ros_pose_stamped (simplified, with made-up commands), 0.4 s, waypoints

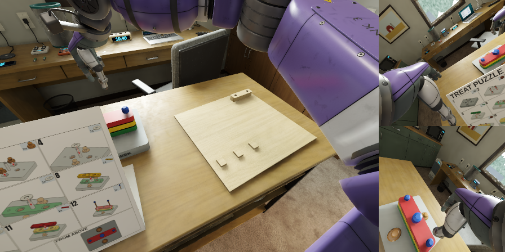R 640 8 222, 0 0 -100, 89 45 0, 30, tips 15 15 124, 15 78 126, 7 44 74, -10 40 66. L 453 398 348, 0 0 -100, -100 0 0, 96, tips 15 12 123, 21 -106 124, 4 -106 125, -13 -107 122. Base. Head -27 45. Camera 178 -37 441, 62 -32 -71, -46 -89 0
right_pose: {position: {x: 0.6397, y: 0.0081, z: 0.2220}, orientation: {x: -0.523, y: -0.852, z: -0.001, w: 0.002}}
right_gripper: {position: 0.0304}
right_thumb: {thumb_x: 0.0152, thumb_y: 0.0153, thumb_z: 0.1244}
right_index: {index_x: 0.0149, index_y: 0.0777, index_z: 0.1256}
right_middle: {middle_x: 0.0067, middle_y: 0.0439, middle_z: 0.0738}
right_ring: {ring_x: -0.0101, ring_y: 0.0402, ring_z: 0.0660}
left_pose: {position: {x: 0.4528, y: 0.3978, z: 0.3475}, orientation: {x: 0.707, y: -0.707, z: 0.000, w: 0.001}}
left_gripper: {position: 0.0960}
left_thumb: {thumb_x: 0.0151, thumb_y: 0.0120, thumb_z: 0.1231}
left_index: {index_x: 0.0211, index_y: -0.1057, index_z: 0.1242}
left_middle: {middle_x: 0.0040, middle_y: -0.1062, middle_z: 0.1253}
left_ring: {ring_x: -0.0125, ring_y: -0.1069, ring_z: 0.1216}
base: {forward: 0.0000, left: 0.0000, turn_left: 0.000}
head: {pan: -0.477, tilt: 0.793}

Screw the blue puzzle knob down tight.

right_pose: {position: {x: 0.6470, y: -0.0231, z: 0.2431}, orientation: {x: -0.607, y: -0.794, z: 0.000, w: 0.001}}
right_gripper: {position: 0.0299}
right_thumb: {thumb_x: 0.0145, thumb_y: 0.0150, thumb_z: 0.1244}
right_index: {index_x: 0.0149, index_y: 0.0779, index_z: 0.1256}
right_middle: {middle_x: 0.0067, middle_y: 0.0439, middle_z: 0.0739}
right_ring: {ring_x: -0.0101, ring_y: 0.0401, ring_z: 0.0661}
base: {forward: 0.0000, left: 0.0000, turn_left: -0.001}
